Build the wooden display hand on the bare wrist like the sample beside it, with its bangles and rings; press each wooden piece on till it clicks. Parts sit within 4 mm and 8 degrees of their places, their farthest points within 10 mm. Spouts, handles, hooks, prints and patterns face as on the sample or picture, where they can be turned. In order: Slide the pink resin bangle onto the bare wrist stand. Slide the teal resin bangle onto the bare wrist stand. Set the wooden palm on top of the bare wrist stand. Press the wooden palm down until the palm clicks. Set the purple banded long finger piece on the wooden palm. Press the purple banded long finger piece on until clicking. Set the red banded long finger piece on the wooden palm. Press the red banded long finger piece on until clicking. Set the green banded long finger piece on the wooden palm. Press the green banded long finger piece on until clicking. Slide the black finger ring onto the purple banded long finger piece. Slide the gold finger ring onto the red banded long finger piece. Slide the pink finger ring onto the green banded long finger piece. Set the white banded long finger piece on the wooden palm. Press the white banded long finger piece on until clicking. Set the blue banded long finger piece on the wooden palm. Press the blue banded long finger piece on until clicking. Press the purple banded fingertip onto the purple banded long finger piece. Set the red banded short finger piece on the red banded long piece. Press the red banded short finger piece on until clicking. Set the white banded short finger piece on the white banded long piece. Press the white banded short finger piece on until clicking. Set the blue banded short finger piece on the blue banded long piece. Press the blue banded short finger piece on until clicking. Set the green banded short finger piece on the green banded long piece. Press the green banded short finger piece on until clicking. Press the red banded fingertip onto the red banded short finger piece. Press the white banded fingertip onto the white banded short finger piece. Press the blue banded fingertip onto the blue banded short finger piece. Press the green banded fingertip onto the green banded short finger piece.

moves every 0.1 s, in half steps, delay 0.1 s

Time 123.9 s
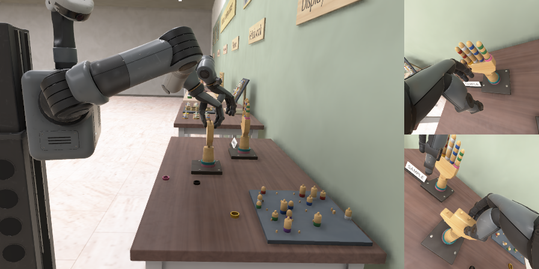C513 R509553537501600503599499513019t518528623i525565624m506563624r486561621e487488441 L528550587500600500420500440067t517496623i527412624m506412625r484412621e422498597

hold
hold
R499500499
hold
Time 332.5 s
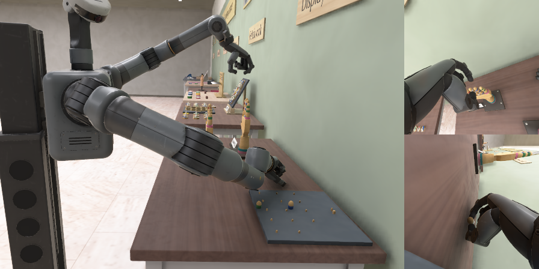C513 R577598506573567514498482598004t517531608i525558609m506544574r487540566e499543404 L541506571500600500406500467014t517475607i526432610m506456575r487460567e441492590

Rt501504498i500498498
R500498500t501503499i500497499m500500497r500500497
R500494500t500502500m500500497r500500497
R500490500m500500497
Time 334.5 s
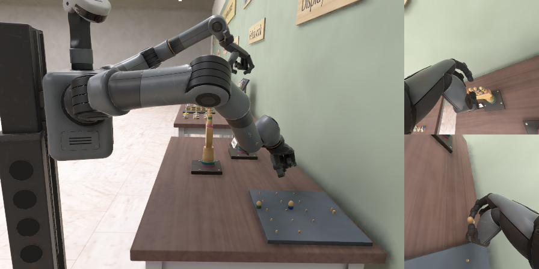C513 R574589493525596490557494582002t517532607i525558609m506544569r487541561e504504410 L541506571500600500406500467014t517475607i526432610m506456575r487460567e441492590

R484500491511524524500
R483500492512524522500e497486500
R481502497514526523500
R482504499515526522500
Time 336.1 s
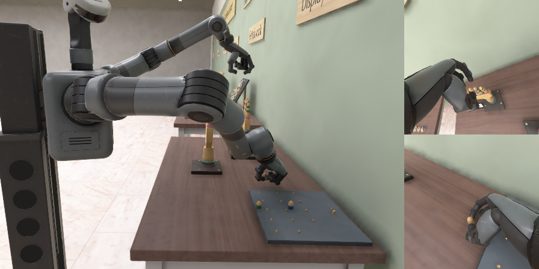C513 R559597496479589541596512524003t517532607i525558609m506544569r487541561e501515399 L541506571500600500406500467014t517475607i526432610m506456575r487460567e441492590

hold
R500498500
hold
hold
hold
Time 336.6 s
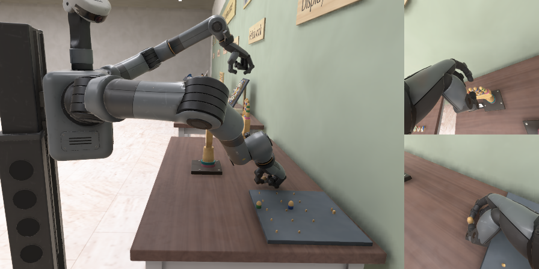C513 R558598496479588542597512523003t517532607i525558609m506544569r487541561e501516399 L541506571500600500406500467014t517475607i526432610m506456575r487460567e441492590

R500500500
R500502500
R500504500
R500504500
R500504500
R500504500
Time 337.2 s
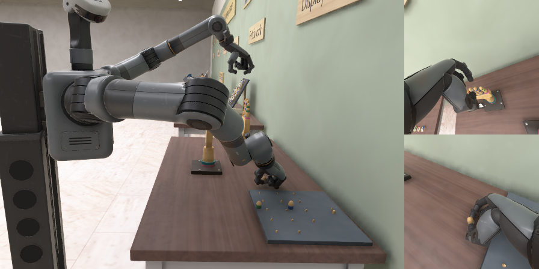C513 R559599496479588542597512523003t517532607i525558609m506544569r487541561e501516399 L541506571500600500406500467014t517475607i526432610m506456575r487460567e441492590

R500504500
R499504499
R499504499e500496500
R500504500
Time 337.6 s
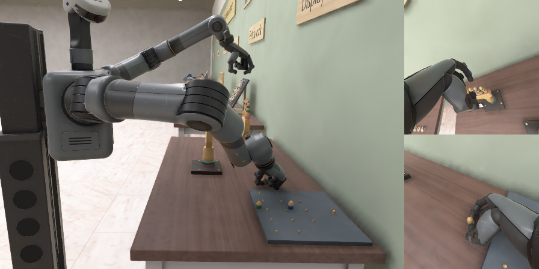C513 R559600496479588542597512523003t517532607i525558609m506544569r487541561e502517400 L541506571500600500406500467014t517475607i526432610m506456575r487460567e441492590

R500504500
R500504500
R500504500
hold
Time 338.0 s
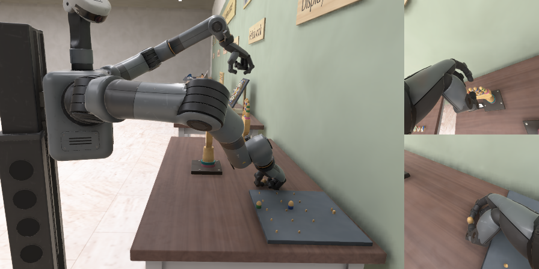C513 R559601497479588542597512523003t517532607i525558609m506544569r487541561e502517400 L541506571500600500406500467014t517475607i526432610m506456575r487460567e441492590

R500504500
R500500500
hold
hold
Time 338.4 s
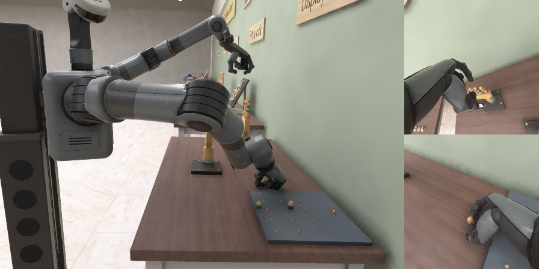C513 R559601496479588542597512523002t518532607i525558609m506544569r487541561e502517400 L541506571500600500406500467014t517475607i526432610m506456575r487460567e441492590

hold
hold
hold
Rt500501500
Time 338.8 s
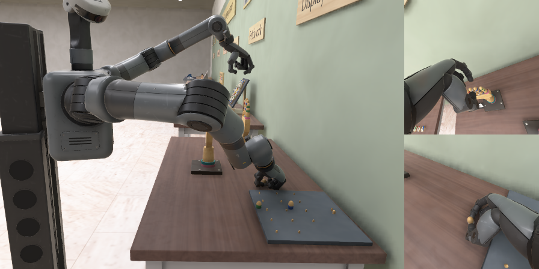C513 R559601496479588542597512523002t518532607i525558609m506544569r487541561e502517400 L541506571500600500406500467014t517475607i526432610m506456575r487460567e441492590

Rt500501500i500499500
Rt500499500i500501500
Rt500498500i500502500
Rt500497500i500503500
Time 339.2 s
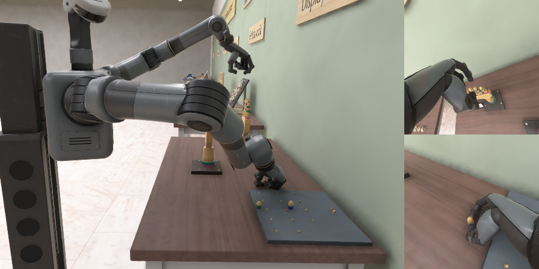C513 R559601496479588542597512523004t517531607i525559609m506544569r487541561e502517400 L541506571500600500406500467014t517475607i526432610m506456575r487460567e441492590

Rt500497500i500503500
Rt500493500i501508500m500500502r500500502
Ri501510500m500500504r500499504
Rt500496500i501510499m500500505r500499505
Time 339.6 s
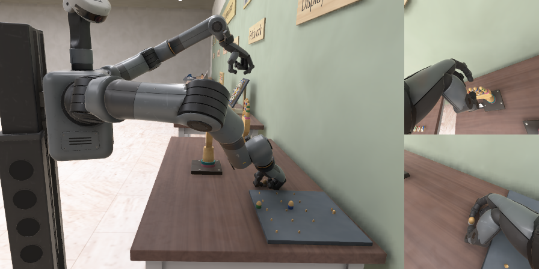C513 R559601497479588542597512523013t517525607i526566609m506544570r487541562e502517400 L541506571500600500406500467014t517475607i526432610m506456575r487460567e441492590

Ri501508500m500500504
Ri500504500r500500502
R500498500i500499500r500500502
Ri500497501m500500501
R500498500
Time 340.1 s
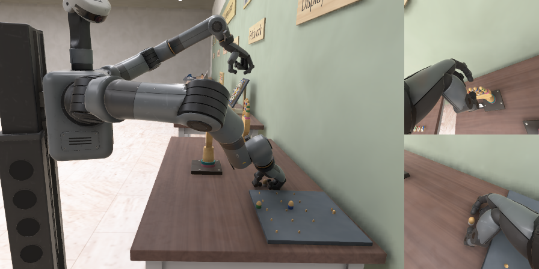C513 R559601496479588542597512523018t517523607i526572608m506544574r487540566e502517400 L541506571500600500406500467014t517475607i526432610m506456575r487460567e441492590

R500494500
R500490500i500499500
R500482500
R499474501
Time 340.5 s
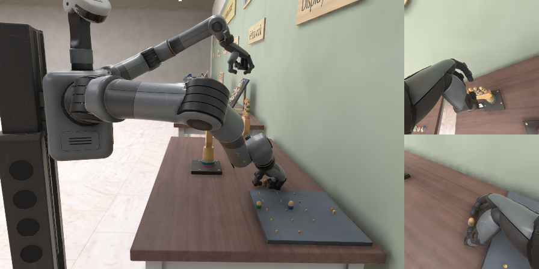C513 R559599496479588542597512523016t517524607i526569609m506544575r487540567e501515400 L541506571500600500406500467014t517475607i526432610m506456575r487460567e441492590

R499466501
R500462500
R500464500
R500474500
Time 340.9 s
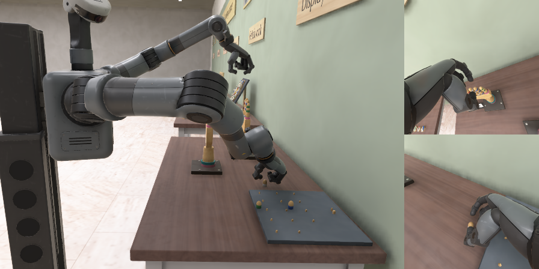C513 R559592496479588542597512523016t517524607i526569609m506544575r487540567e501511398 L541506571500600500406500467014t517475607i526432610m506456575r487460567e441492590

R500484500
hold
hold
hold
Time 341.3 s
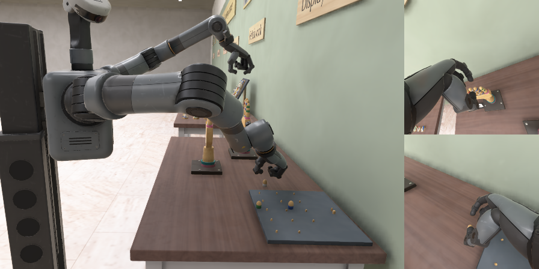C513 R559589496479588542597512523016t517524607i526569609m506544575r487540567e500510398 L541506571500600500406500467014t517475607i526432610m506456575r487460567e441492590

Rt500500501i500501501
Rt500496506i500506508m500501508
Rt499484514i501519515m500510529
Rt500473515i503531513m500537546
Rt500470509i502526507m500560540
Rm500547522
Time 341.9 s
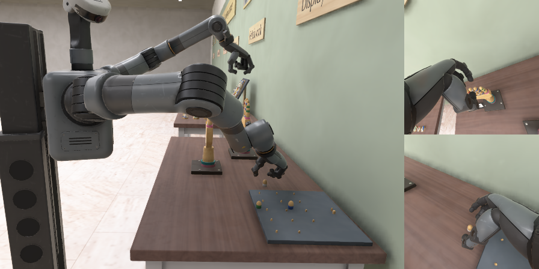C513 R559589496479588542597512523071t517499624i528599625m506574621r487540567e500510398 L541506571500600500406500467014t517475607i526432610m506456575r487460567e441492590

Ri501506499m500532504
Rt500495499i500504499m500513499
hold
hold
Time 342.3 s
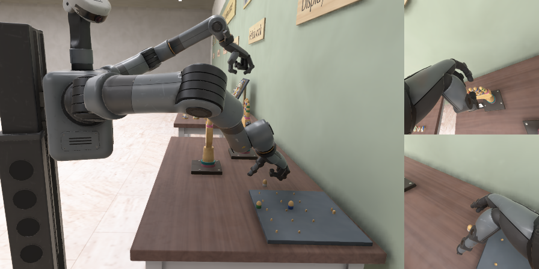C513 R559589496479588542597512523096t517487622i529605624m506606625r487540567e500510398 L541506571500600500406500467014t517475607i526432610m506456575r487460567e441492590

R497498500494500497500t500506502i500496501m500495500
R497498500488500495500t500512502i499490501m500489500
R497496503481498491500t500515501i499489500m500488500
R497496503475494488500t500511500i499491499m500488500e507480522
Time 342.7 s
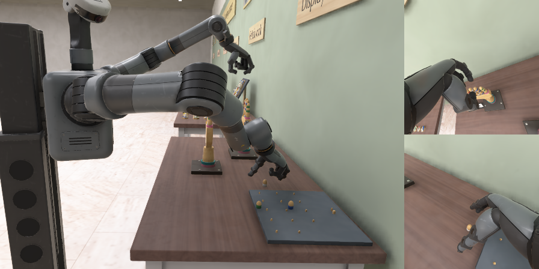C513 R558589496483592534597510523082t517498624i528595626m506598624r487540567e501508400 L541506571500600500406500467014t517475607i526432610m506456575r487460567e441492590

R496498502472494486500t500509499i499492499m500488500
R496496502470494483500t500511500i499488500m500488500
R496498502471494484500t500513500i499487500m500488500
R497496500472494486500t500512500i499488500m500488500
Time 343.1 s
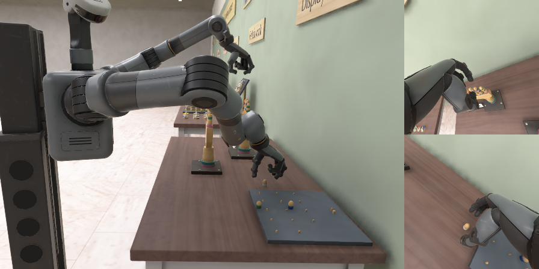C513 R558588496493599513597503526055t517511624i527582625m506583625r487540567e502505405 L541506571500600500406500467014t517475607i526432610m506456575r487460567e441492590

R497498500478496488500t500510500i499488500m500488500
R497498500484498491500t500509500i499488500m500488500
Rt500509500i499489500m500489500
R499500501t500509500i500495500m500495500
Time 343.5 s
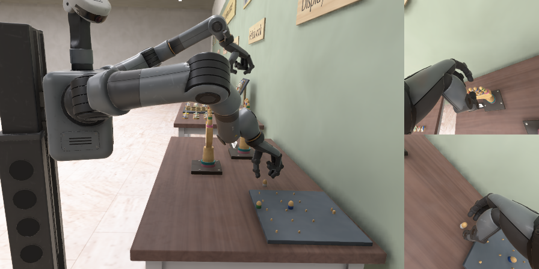C513 R558588495500600501596500528029t517522624i525568625m506569625r487540567e503504409 L541506571500600500406500467014t517475607i526432610m506456575r487460567e441492590

R500500500500500500500t500503500i500496500m500496500
R500500500t500503500
Rr500500499
Rt500506499i500497499m500496499r500500497
R500502500t500501500i500499500m500499500r500500499
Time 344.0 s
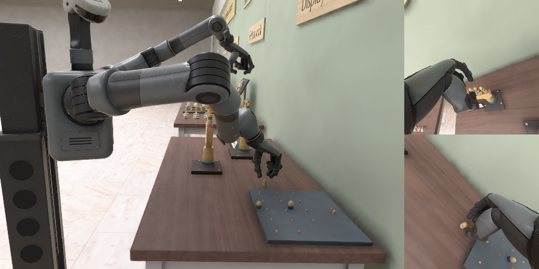C513 R558588495500600501596500528021t517527624i525564625m506565625r487540567e503504409 L541506571500600500406500467014t517475607i526432610m506456575r487460567e441492590

R499510504t500501500i500501500r500500501
R499516507499498501500m500502500
R499520507i500501500m500501500e505506513
R499520504t500502500i500497500m500497500e503504508
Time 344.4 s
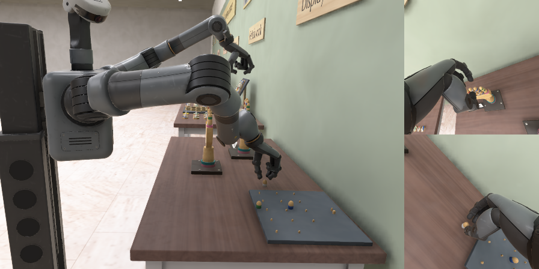C513 R558590496499600500596501528019t517529624i525565624m506564624r487540567e504505411 L541506571500600500406500467014t517475607i526432610m506456575r487460567e441492590

R500520500t500505500i500496500m500495500
R500520500i500496500
R500516500t500505500i500495500m500495500
R500510500t500504500i500495500m500495500
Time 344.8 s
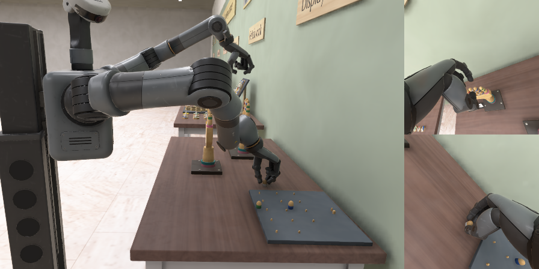C513 R558595497499600500596501528010t517533624i525561625m506560624r487540567e505507412 L541506571500600500406500467014t517475607i526432610m506456575r487460567e441492590

Rt499500500i500495500m500495500
Rt500503499i500499499m500500499
Rt501507498i500499499m500499499r500500498
Rt502511497i500499499m500499498r500500497
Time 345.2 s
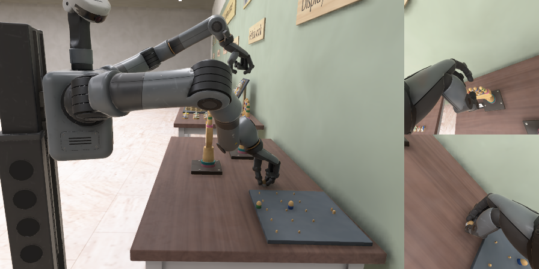C513 R558595497500600500596500528008t516533624i524558625m506557624r487540567e505508412 L541506571500600500406500467014t517475607i526432610m506456575r487460567e441492590

Rt501509497i500497499m500497498
R499500499i500496499m500496499r500500497
R500496500m500496499r500500497
R500486500t501507498r500500497
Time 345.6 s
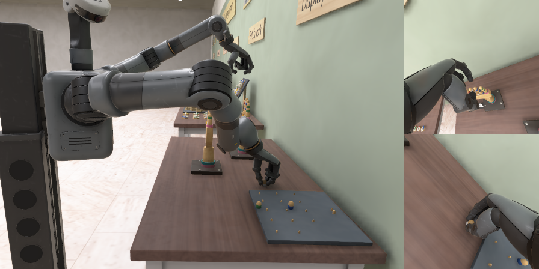C513 R558596497499600500596501528006t517536623i525559625m506558624r487540563e505508412 L541506571500600500406500467014t517475607i526432610m506456575r487460567e441492590

R500468500500502500500r500500497
R497448503500504500500
R490426507500508500500r500500497e490456499
R482410516500512500500e489448506
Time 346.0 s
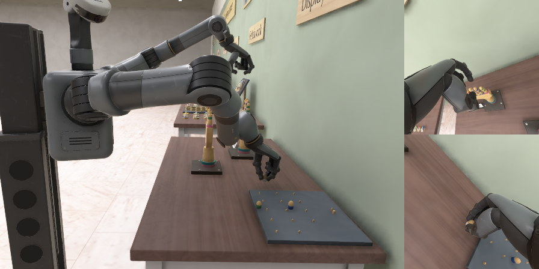C513 R557587497499600500596501526006t517536623i525559625m506558625r487540560e503502411 L541506571500600500406500467014t517475607i526432610m506456575r487460567e441492590

R474404525500514500500e489450512
R465406533499516501500r500501499
R458412540499516501500
R451420545500516500500
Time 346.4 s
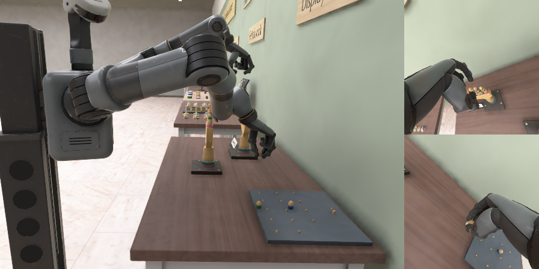C513 R551566503500600500599500515006t517536623i525559625m506558625r487541558e501491414 L541506571500600500406500467014t517475607i526432610m506456575r487460567e441492590

R447424549500518500500m500496498r500501499e491458543
R443428551499518501500e490456553
R440430554497518500500
R440434556500518500500
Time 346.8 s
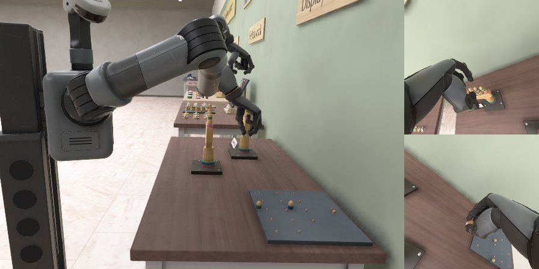C513 R539550513500600500600500502006t517536623i525559625m506558624r487542557e499483424 L541505571500600500406500467014t517475607i526432610m506456575r487460567e441492590

R436440558500518500500
R435442559499516501500
R432446562499516501500e473470573
R430450561500516500500e468470574
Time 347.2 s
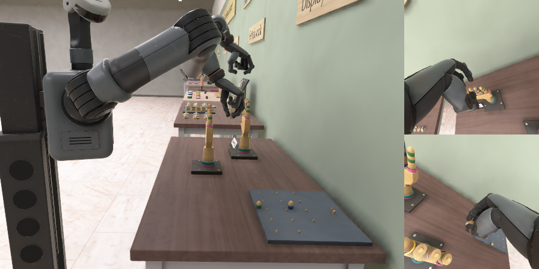C513 R525537526500600500599500488006t517536623i525559625m506558624r487542557e495476439 L541506571500600500406500467014t517475607i526432610m506456575r487460567e441492590

R432458560500514500500e469478569
R439468555500510500500e472486564
R456492539500508500500
R474512522
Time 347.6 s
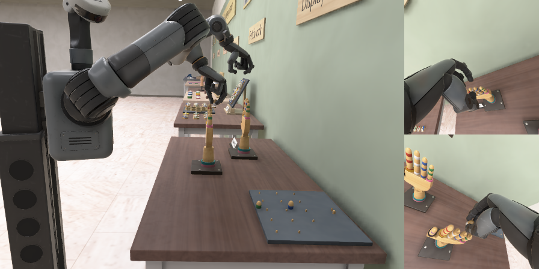C513 R510529538500600500598500479006t517536623i525559625m506558624r487542557e489473452 L541506571500600500406500467014t517475607i526432610m506456575r487460567e441492590

R489512509
R497504503
hold
hold
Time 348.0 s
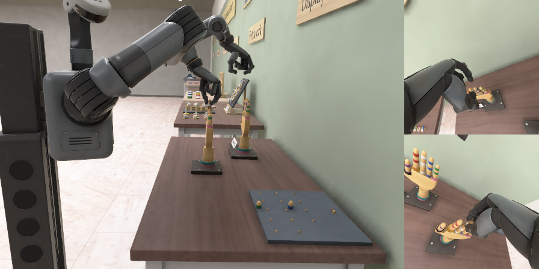C513 R508531540500600500597500477006t517536623i525559625m506558624r487542557e488474454 L541506571500600500406500467014t517475607i526432610m506456575r487460567e441492590

Rt500509498i500495498m500495498r500501500
R501502499t501512496i499493497m500494497
R503506497t501513496
R500508497500502500500m500493497
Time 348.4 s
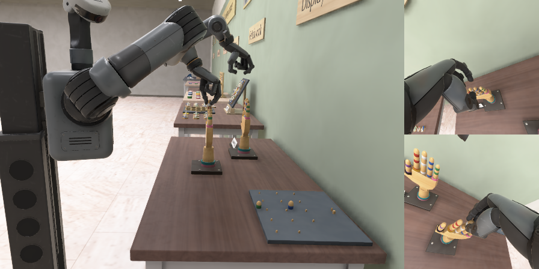C513 R508531540500600500597500478005t517536623i525558624m506558624r486543557e489474454 L541506571500600500406500467014t517475607i526432610m506456575r487460567e441492590

R499508499
R500506500
hold
hold
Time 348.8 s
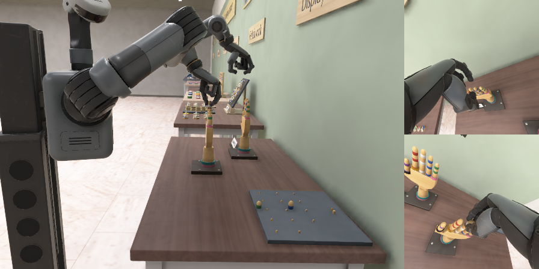C513 R508532540500600500597500477005t517536623i525558624m506557624r486543557e489474454 L541505571500600500406500467014t517475607i526432610m506456575r487460567e441492590

R500506500t502516495i499492498m500492497
R500508500t503526489i499487495m500488494
R500514500t504529487i499485494m500486493
R500522500i499484493m500485492
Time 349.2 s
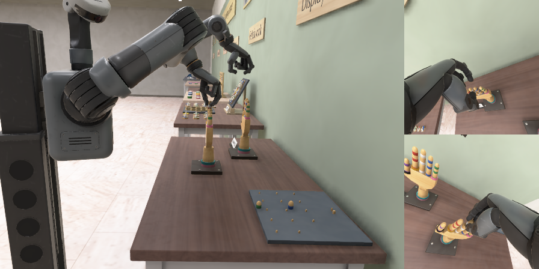C513 R508532540500600500597500477004t517537623i524558624m506557624r486543557e489474454 L541505571500600500406500467014t517475607i526432610m506456575r487460567e441492590

R499528499
R499534499
R500532500t504529486i499485494
hold
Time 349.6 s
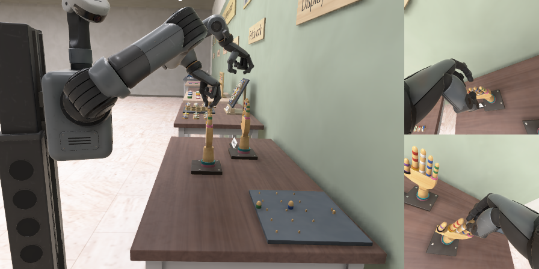C513 R508534540501600501597499477003t517538623i524557624m506557624r486543557e489475454 L540505570500600500406500467014t517475607i526432610m506456575r487460567e441492590

hold
hold
R500514500t502515495i499492498m500492497
R500504500t500499500i500499500m500499500
R501502499i500501500m500501500
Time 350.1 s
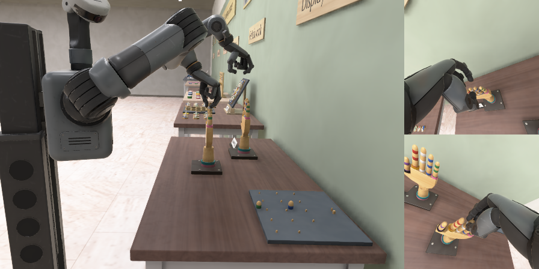C513 R508534540500600500597500477005t517537623i525559625m506558624r486543557e489475455 L541506571500600500406500467014t517475607i526432610m506456575r487460567e441492590

R501502499t500499500m500502500
R499500499t500499500i500502500m500502500
R499496499t500498500i500502500m500503500
R500480500t500494500i500505500m500505500r500499504
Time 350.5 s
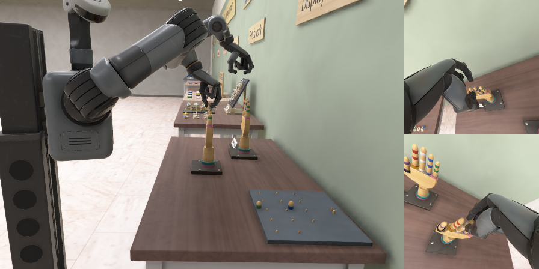C513 R508534540500600500597500477009t517535623i525561625m506560624r486543557e489475454 L541506571500600500406500467014t517475607i526432610m506456575r487460567e441492590

R501464499i501506500m500506500r500498506
R507458487i500504500m500504500r500498507e492482485
R516462474i500501500m500501500r500499505e497482470
R530484452i500499500r500499504e511490450
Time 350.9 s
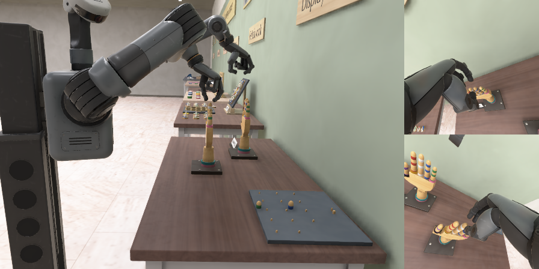C513 R510525538500600500597500477020t517529623i525566625m506565624r487541564e488472451 L541506571500600500406500467014t517475607i526432610m506456575r487460567e441492590

R544512432e521502433
R552532420r500500502e525510422
R553542416e523516421
R552548417e519520423
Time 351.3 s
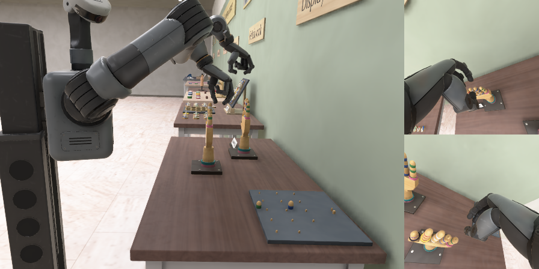C513 R521531521500600500597500477019t517529623i525565625m506565624r487540567e493473435 L541506571500600500406500467014t517475607i526432610m506456575r487460567e441492590

R549552420e514522426
R549554420e511524429
R549554420e508526432
R549556420e504528433
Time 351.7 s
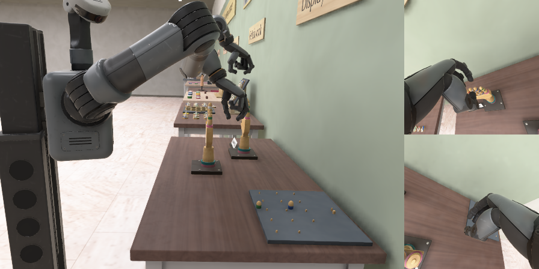C513 R532542503500600500597500477019t517529623i525565625m506565624r487540567e496479418 L541505571500600500406500467014t517475607i526432610m506456575r487460567e441492590

R548558421e500530438
R549558423e497530441
R549556423e496530445
R548558421e493530448
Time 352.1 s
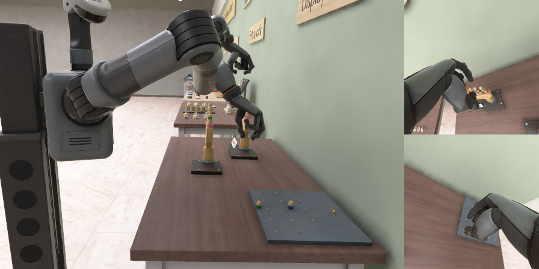C513 R543555486500600500597500477019t517529623i525565625m506565624r487540567e495485405 L541506571500600500406500467014t517475607i526432610m506456575r487460567e441492590

R546560423
R546560423
R549558423
R549560423499502499500
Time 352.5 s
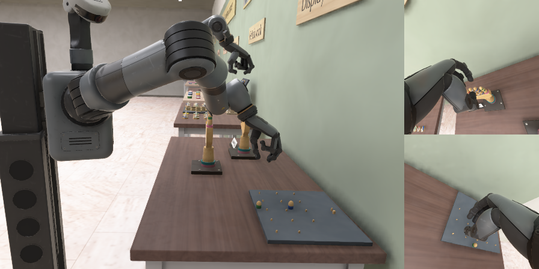C513 R553568469499600500597501477019t517529623i525565625m506565624r487540567e493492394 L541506571500600500406500467014t517475607i526432610m506456575r487460567e441492590

R548560424e490522469
R544558429e492520476
R542552433e493520480
R533542446
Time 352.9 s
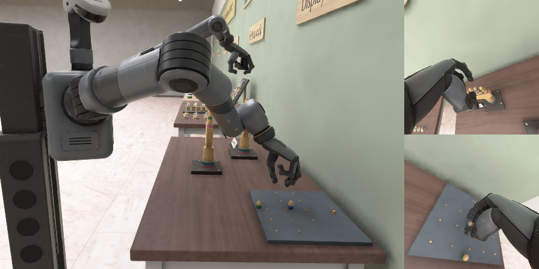C513 R564581454499600499597500476019t517529623i525565625m506565624r487540567e492498389 L541506571500600500406500467014t517475607i526432610m506456575r487460567e441492590

R524530462
R513516480
hold
hold
